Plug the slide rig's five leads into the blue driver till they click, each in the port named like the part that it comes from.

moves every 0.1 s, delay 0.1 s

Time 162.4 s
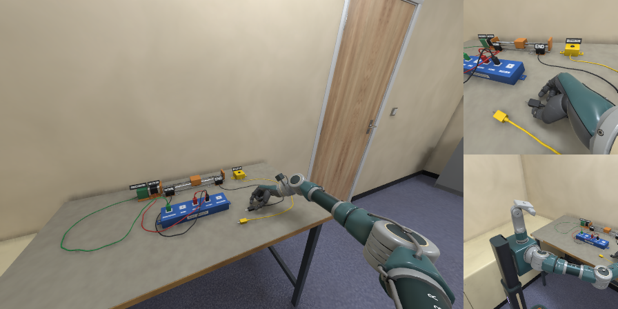C523 R527627391439575473459500591016t516525625i515569625m506543574r490540566l479539560e589583304 E483523

hold
hold
hold
Rt499506500i500497501
hold
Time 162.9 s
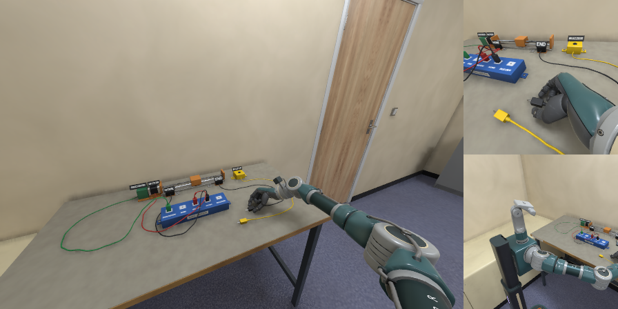C523 R525629391439575473459500591016t516525625i515569625m506543574r490540566l479539560e590584304 E483523

R499499498t500506500i500495500
Rt500505500i500493500
Rt500505500i500493500
Rt500505500i500496500
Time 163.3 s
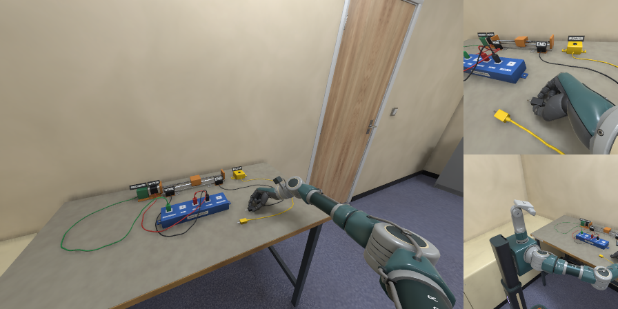C523 R525629391439575473459500591007t515532625i515564626m506543574r490540566l479539560e590584304 E483523

Rt501512496i502487495m500500499r500500499l500500499
Rt503525490i505475489m500500497r500500497l501500497
Rt504534483i507466482
Rt504534483m500500497r500500497l501501497
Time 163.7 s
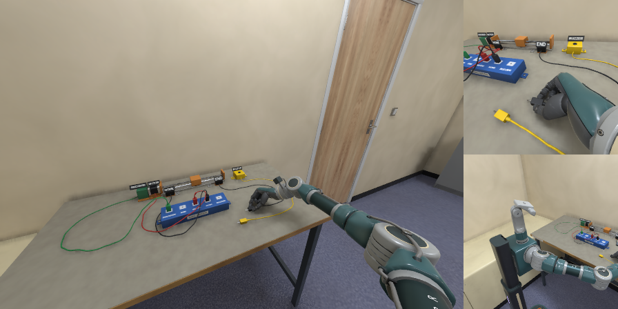C523 R525629391439575473459500591004t515534625i517561626m506544573r490540565l479539559e590584304 E483523

Rt505534483i503466482m500500497r500500497l501500497
Rt507534484m500500497r500500497l500500498
Rm500500497r500500497l500500498
hold
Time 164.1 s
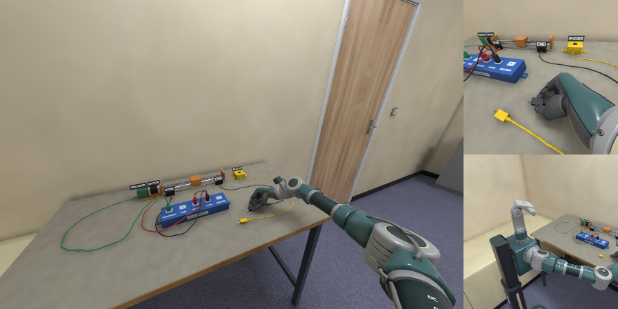C523 R525629391439575473459500591002t513535624i517561625m506544569r490540561l479539555e590584304 E483523

Rt507534483m500500497r500501497l500501498
R499497499501500500500
R499492499502499499500m500500497l500501498
R498485498504497498500m500500497r499501498e501492501
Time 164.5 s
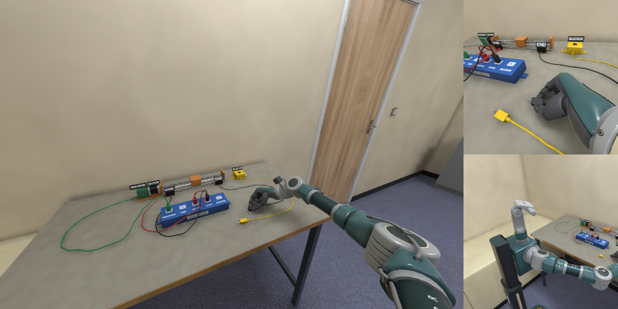C523 R525628391440575473459499591002t514535624i517561626m506544565r490541558l479540552e590583304 E483523

R495478496507495498500e503490500
R488473493511492497500m500501499l500501499e504489499
R479471488515489495500t508534484i506466483r500502499e504490499
R469472484519486493500
